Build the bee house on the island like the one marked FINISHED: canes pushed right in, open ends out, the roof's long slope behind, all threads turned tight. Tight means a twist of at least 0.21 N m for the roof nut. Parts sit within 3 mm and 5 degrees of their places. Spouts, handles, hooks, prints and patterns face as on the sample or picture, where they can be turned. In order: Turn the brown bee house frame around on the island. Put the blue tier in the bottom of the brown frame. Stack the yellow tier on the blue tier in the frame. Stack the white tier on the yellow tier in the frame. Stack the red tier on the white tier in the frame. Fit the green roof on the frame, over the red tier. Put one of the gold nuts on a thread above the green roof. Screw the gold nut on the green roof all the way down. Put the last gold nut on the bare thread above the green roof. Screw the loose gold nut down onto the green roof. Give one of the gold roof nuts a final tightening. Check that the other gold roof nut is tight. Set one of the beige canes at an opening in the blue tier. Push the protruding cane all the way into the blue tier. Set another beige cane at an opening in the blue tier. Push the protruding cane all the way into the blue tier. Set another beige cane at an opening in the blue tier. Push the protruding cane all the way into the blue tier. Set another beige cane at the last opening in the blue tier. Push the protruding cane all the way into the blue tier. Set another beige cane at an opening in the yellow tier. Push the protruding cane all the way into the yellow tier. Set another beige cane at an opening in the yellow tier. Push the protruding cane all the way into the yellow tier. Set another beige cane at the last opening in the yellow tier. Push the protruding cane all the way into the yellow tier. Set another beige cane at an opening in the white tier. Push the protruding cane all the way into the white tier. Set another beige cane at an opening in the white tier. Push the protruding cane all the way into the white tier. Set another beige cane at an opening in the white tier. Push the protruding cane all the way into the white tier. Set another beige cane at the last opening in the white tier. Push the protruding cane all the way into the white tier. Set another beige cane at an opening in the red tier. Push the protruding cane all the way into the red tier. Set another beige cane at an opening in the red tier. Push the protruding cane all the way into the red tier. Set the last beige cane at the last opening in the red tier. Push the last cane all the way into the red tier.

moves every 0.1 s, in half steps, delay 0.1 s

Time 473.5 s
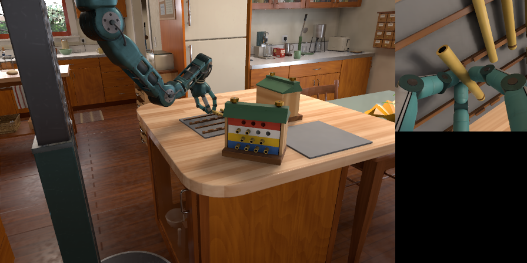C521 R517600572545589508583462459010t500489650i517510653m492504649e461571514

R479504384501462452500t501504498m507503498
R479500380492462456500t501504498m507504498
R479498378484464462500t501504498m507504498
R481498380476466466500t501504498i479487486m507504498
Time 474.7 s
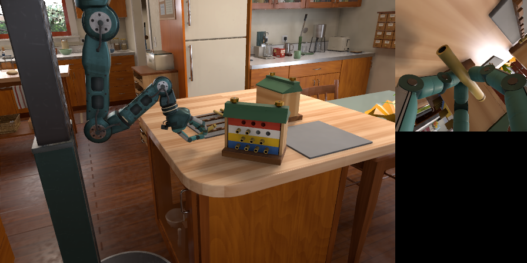C521 R507597495572564526545428553010t500489650i517510653m492504649e418581482

R539482384450466505500t502504498m507504498
R559482391452466509500t502504498m507504498
R577480401456466512500t502504498m507504498
R591478413458466512500t502504498m507504498
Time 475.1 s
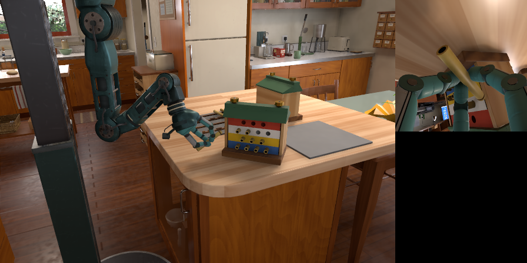C521 R516594471562576519529455584010t500489650i517510653m492504649e436582483

R603478425458464514500t502504498m507504498
R605476445460460516500t502504498m507504498
R598474469464458516500t502504498m507504498
R586476493468460514500t502504498m507504498
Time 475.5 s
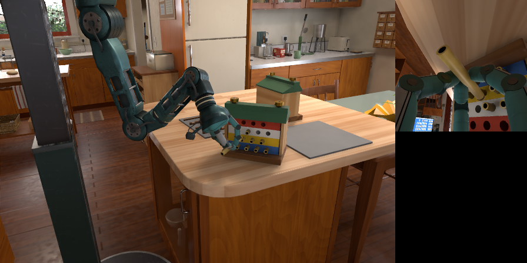C521 R536590456548587512505484598010t500489650i517510653m492504649e460577478

R568480515476468512500t502504498m507504498
R548486525484478508500t502504498m507504498
R528492522492488502500t501501499i484491491m503504500
R512498514t501501499m503504500
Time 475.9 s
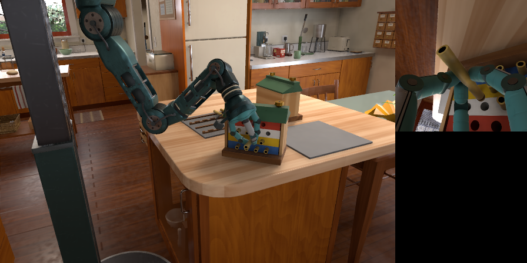C521 R548587459539592507485499599010t500489650i517510653m492505649e470573479

Rt501501499m503504500
Rt501502500i482490490m503504501
Rt501502500m503504501
Rt501502500m503504500
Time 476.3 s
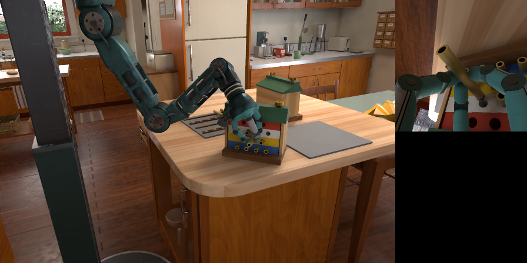C521 R549587460539592507484499599011t500489650i517510653m492505649e470573479

R502498502502498498500t501502499i483490490m503504500
R502498504510498496500t501502499m503504500
R502498502512498496500t501502499m503504500
Rt501502499m503504500
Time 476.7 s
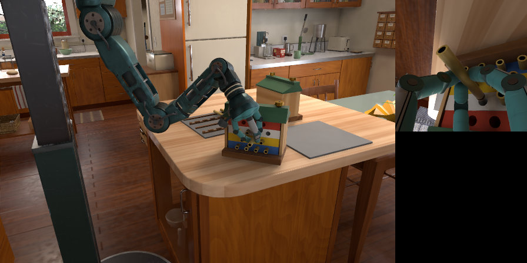C521 R549587461541590512483495598011t500489651i517510653m492505650e470573478

R504498504t501502499m503504500
R506500512t501502499m503504500
R508500518t501502499m503504500
R508500520t501502499m503504500
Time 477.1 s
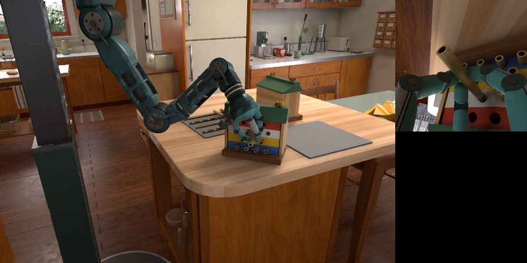C521 R550587462541590513483494598011t500489651i517510653m492505650e471573479

R508500516t501502499m503504500
R504500510t501503498i481489488m505503499
Rt501505497i479488487m506503498
Rt501506497m508502497
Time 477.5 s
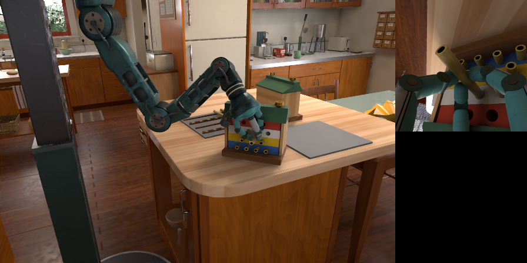C521 R551586464541590513483494598010t500489650i517510653m492505649e471572480

Rt501506498m508503498
Rt501503499i488493494m504501499
Rt500499500i499499500m501500500
Ri501500500m499501500
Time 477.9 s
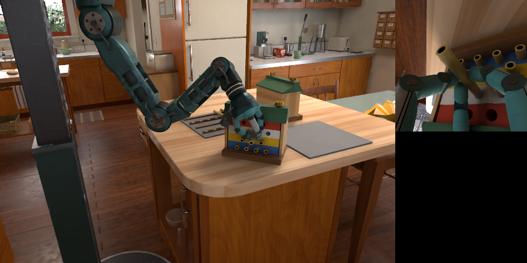C521 R551586464541590513483494598010t500489650i517510653m492504649e471572480

Rt500498500i501500500m498501500
Rt500498500i501500499m497502500
Rt500497500i501501499m497502500
Rt500491501i506503499m489506502
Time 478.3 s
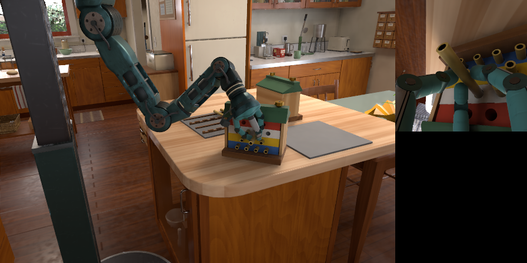C521 R551586465541590513482494598015t500486651i519511653m490506649e471572480

Rt500490501m489506502
Rt500491502i503502500m489506503
Rt500495501i499500500m490506503
R502500502m490506503
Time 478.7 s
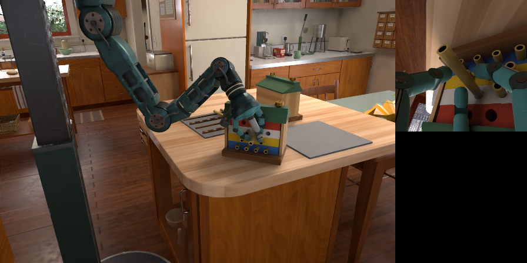C521 R551587464541590513483494598031t500476652i524514653m483510651e471573480

R502500500m490506503
R496502486504498498500t500499500m490506502
R482510458514494494500m491505502
R469518432522492490500m498501500
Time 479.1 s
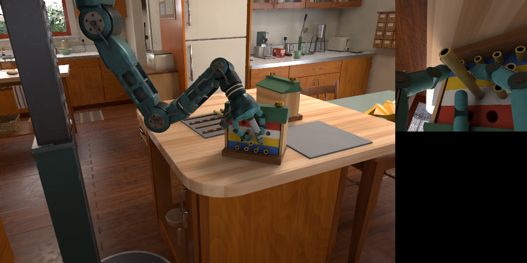C521 R550587462542589516481491598038t500475652i522513652m474515653e469573477

R463518420526492488500m504498499
R463516426522494490500m505497499
R467512444516494492500
R474508472510496494500
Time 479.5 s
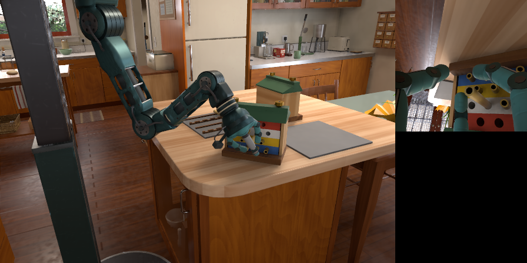C521 R542591447547582534475476594037t500474652i522513652m476514653e461576468

R478504496m501499500
R484500508
R492500506
R498500502
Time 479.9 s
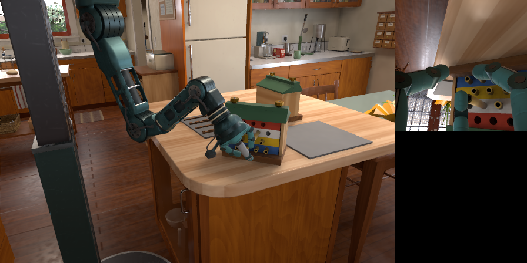C521 R538591446548579536473474593036t500474652i522513652m477513653e458577469

hold
hold
R504500508
R508498518
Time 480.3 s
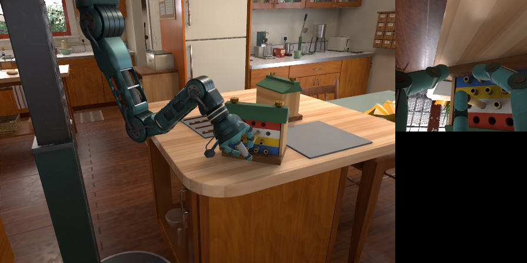C521 R538591446548580536473474593036t500474652i522513652m477513653e458577469

R512496524
R516494530
R524496544
R529500560m494503502
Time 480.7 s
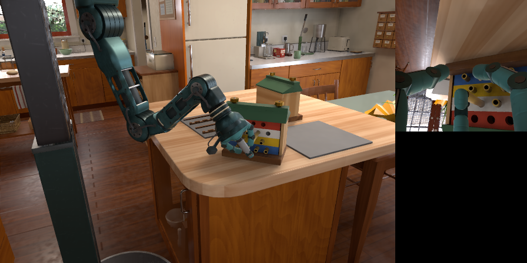C521 R541590451549580536474474593032t500474652i522513652m482510651e459576471

R531500568m493504503
R529500566m491505503
R521502552m490506504
R514502534m489507504
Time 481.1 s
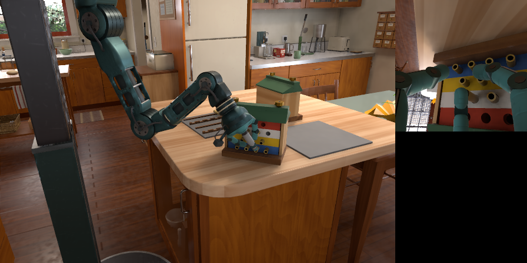C521 R547590463549580536474474593031t500474652i522513652m483510650e462576475

R508500518m489506504
R504500504m490506503
R500498486m490506503
R496498470m490506503
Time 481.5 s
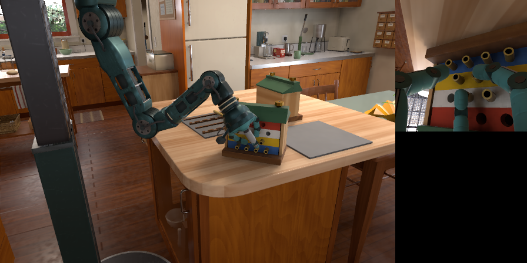C521 R547591465548580536473474593035t500474652i522513652m478513652e462576475

R496498466
R498498470m503498499
R500498482m507496498
hold
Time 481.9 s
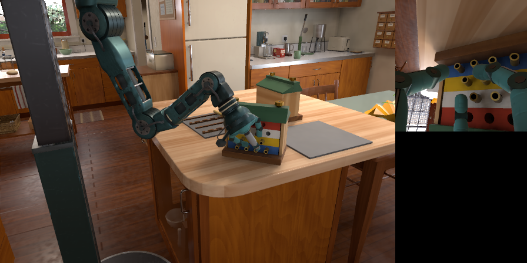C521 R547590459548580537473474593040t500474652i522513652m472516654e463576472

hold
Rm502499499
R498502500t500497500i503502500m498501499
R490502490t500496500
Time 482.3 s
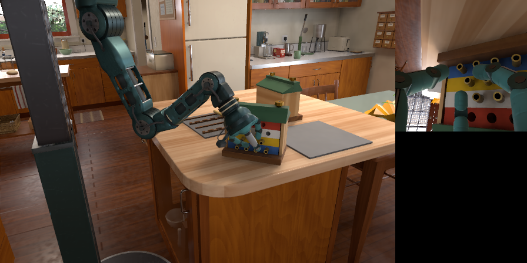C521 R547590458548580536473474593036t500474652i522513652m477513653e462576472

R480500484498498500500i503502500m497502500
R462502492496496500500
R444504507496492500500
R424508535494486498500
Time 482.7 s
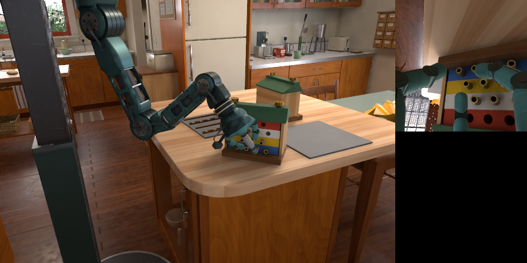C521 R541591456548580536471476593043t500470652i525515653m474515652e457578473

R409508559492482498500
R409508575490480500500
R417508585490480500500
R435506597492480502500
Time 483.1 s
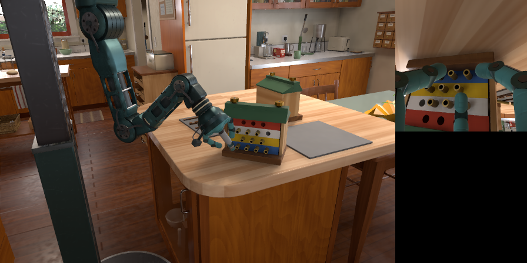C521 R522592470544582536459482589043t500470652i526515653m474515652e437582482

R453504606492478504500
R477502614492478506500
R499498618494480508500
R515496620494482510500
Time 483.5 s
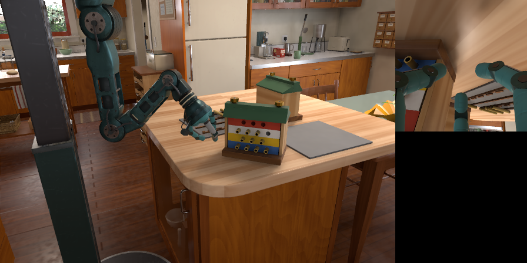C521 R513593493536586537446487583043t500470652i526515653m474515652e433582484

R523496620494482510500
R527496620494484510500
R527494620492484508500
R525494620492482508500
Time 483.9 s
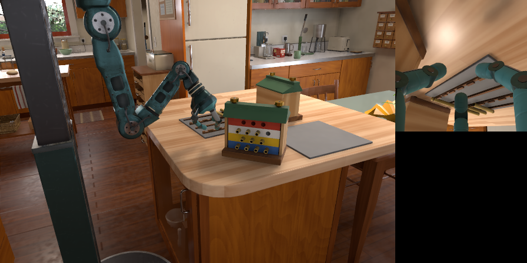C521 R518592519525590535437488577043t500470652i526515653m474515652e448580492

R525494620492482508500
R525496620492484508500
R523498620492484506500
R523500618492484506500
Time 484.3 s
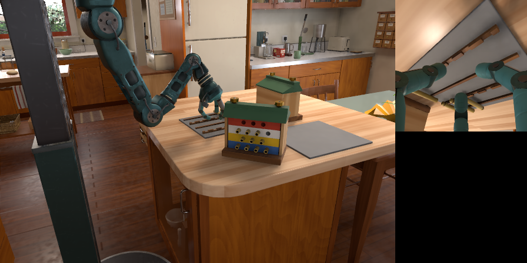C521 R523592545515594531429489569043t500470652i526515653m474515652e461573508

R523500618492482506500
R525502618494482506500
R525504618494484506500
R523508612494484506500
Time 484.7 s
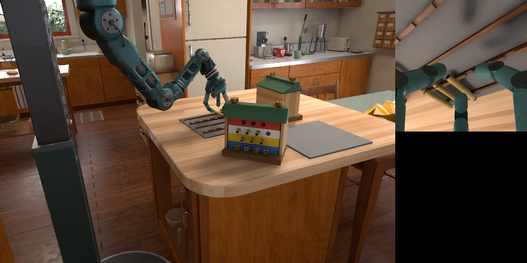C521 R527592571507596526421489560043t500470652i526515653m474515652e470561525

R521514600494486506500
R515524574496490504500
R510530546498494502500
R506530520
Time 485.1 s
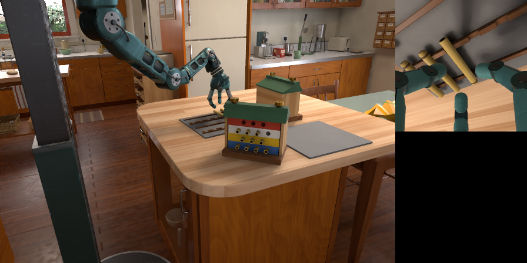C521 R531596591500598521416489553043t500470652i526515653m474515652e475547537

R502520504502498500500
R500510498
R502504498
hold
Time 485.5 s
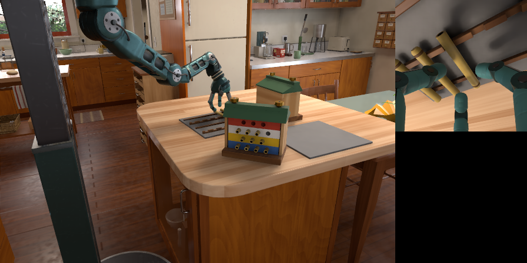C521 R531600592500598522415488552043t500470652i526515653m474515652e475547537

hold
R502516500500502498500t500503500i497499500m502499500
R502534500t500505500i496497500m504498500
R500532500
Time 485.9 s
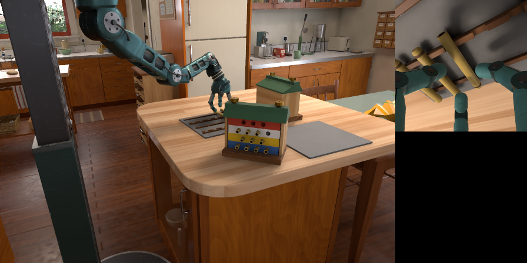C521 R531602592501598522416489553041t500471652i525514653m475515652e475547537

R502520500t500505500i496498500m504498500
R502510500t500503499i496498499m504498499
Rt500510496i487492494m513493494
Rt500502499i497498499m503499499
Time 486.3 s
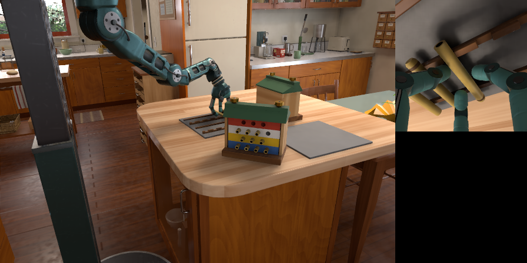C521 R532606592501598522416489553030t500477652i520511652m480512652e475547537

Rt500507498i491495496m509495496
Rt500506498i491495496m507496497
Rt500509497i489494494m510494495
R502500500i489493494
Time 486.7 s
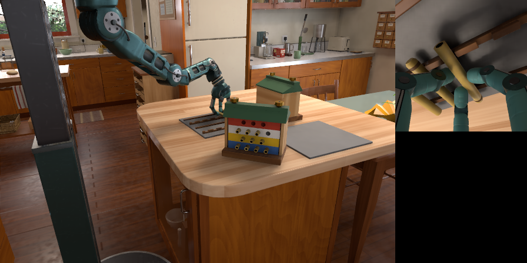C521 R532606592501598522416489553016t500483650i515509650m487508649e475547537

Rt500507497i487493494m509495496
hold
hold
hold
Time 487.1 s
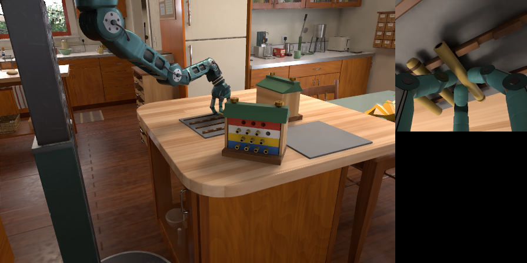C521 R532606592501598522416489553012t500487649i516509651m490506648e475547537

hold
R500498502
R500494502i486492493
R500488500
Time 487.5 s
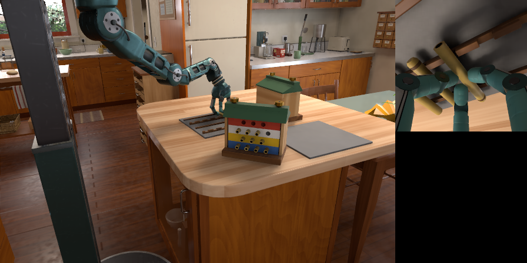C521 R532606592501598522416489553012t500488648i516509651m490506648e475547538

R500484500
R500482498
R500478496
R496468482500502500500
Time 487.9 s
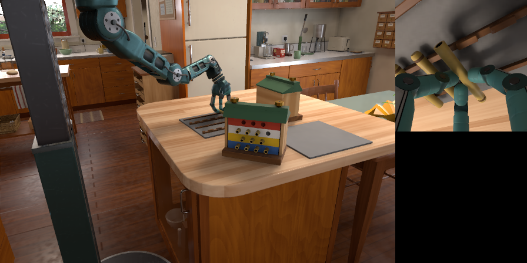C521 R532602592501598522416489553012t500488648i516509651m490506648e475547537

R492456466500504498500
R487460434498508496500
R479470406498510496500
R473480388498512496500
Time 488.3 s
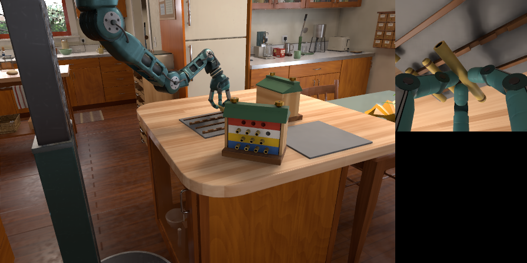C521 R529593579505598521418492557012t500488648i516509651m490506648e471557529

R473484378498514494500
R473488376498514494500
R471490376498514494500
R471492378498514494500
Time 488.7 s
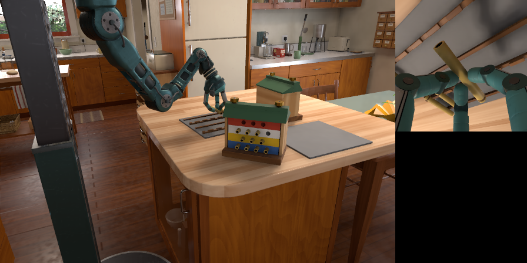C521 R523590552512597520424496565012t500488648i516509651m490506648e464570514

R473492376498514494500
R473494376500514496500
R475494376500516496500
R475492376500516496500
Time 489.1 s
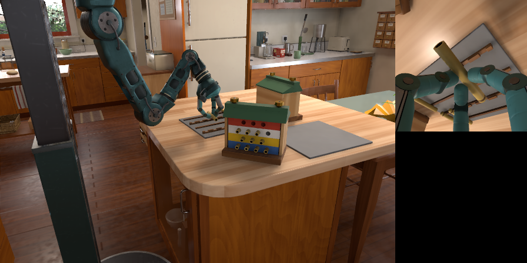C521 R518588526518596519432498573012t500488648i516509651m490506648e455577500

R475492376500518496500
R477492376500518496500
R483490374502520498500
R495488374502522500500
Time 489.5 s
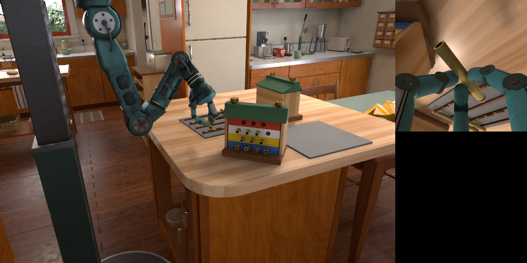C521 R513586498523595519442498582012t500488648i516509651m490506648e448580489

R509490374502524502500
R529492380502524504500
R549494387504524506500
R569498395504526510500
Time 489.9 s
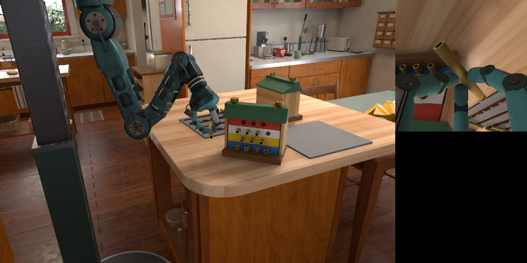C521 R518584473524596518457494590012t500488648i516509651m490506648e455579482

R583502403502526512500
R597504417502526512500
R605504431502526514500
R604504455502524514500
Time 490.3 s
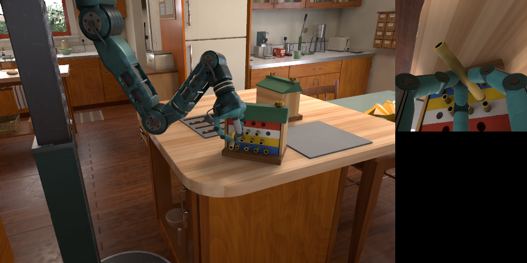C521 R538585454517597517476487596012t500488648i516509651m490506648e475570473

R596506483502522514500
R578506513502518514500
R560504531500514510500
R538502530500508504500
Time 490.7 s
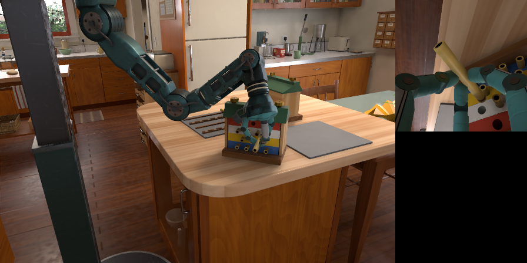C521 R554586454509598517491484598012t500488648i516509651m490506648e491558473

R518500520
R506498510500500500500
hold
hold
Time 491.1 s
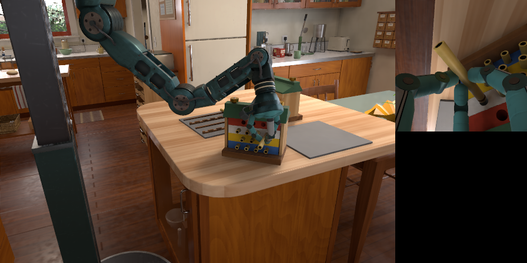C521 R557586457508598517492484598012t500488648i516509651m490506648e492556474

hold
R502504504
R504506508
R506504510502500500500
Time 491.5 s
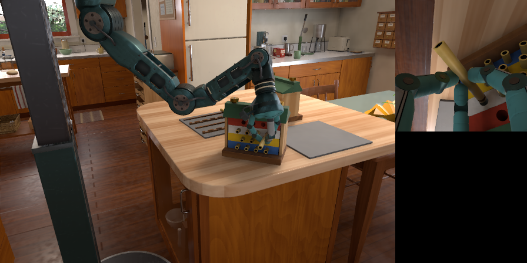C521 R557587458508598517492484598012t500488648i516509651m490506648e492556474

R506502512
R508500514
R506498512
R504498508
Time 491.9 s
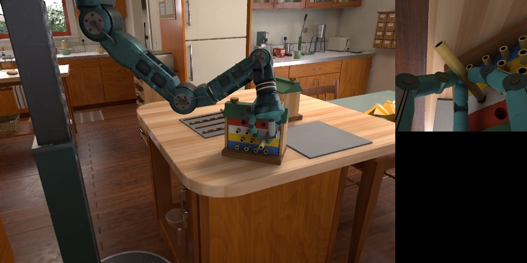C521 R559587460508598518492483598011t500488648i516509651m490506648e493556475

R502500506
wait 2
Rt500502499i488493494m504497497
Rt500496501i495497497m498501500
R500500504t500489503i503502500m490506503
Rt500487504i506504501m487507504
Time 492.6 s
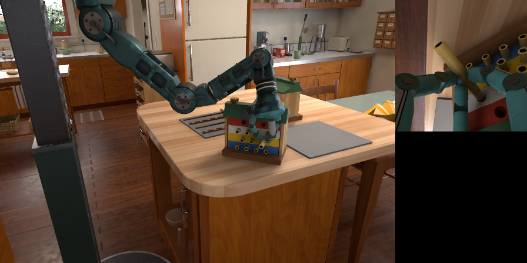C521 R559587460508598518493483598015t500484649i516509651m489506649e493556475

Rt500488504i507504502m486508505
Rt500494502m487507504
Rt500499501i502501501m488507503
Rt500501500
